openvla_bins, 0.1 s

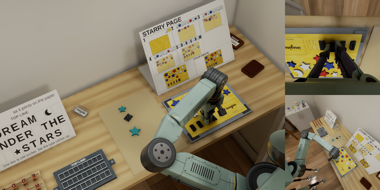R 266 92 1481, 3 60 80, -88 40 -27, 12. Base. Camera 2147, -5 -60 -80

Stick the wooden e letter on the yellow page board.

128 130 130 128 128 128 18 128 128 128
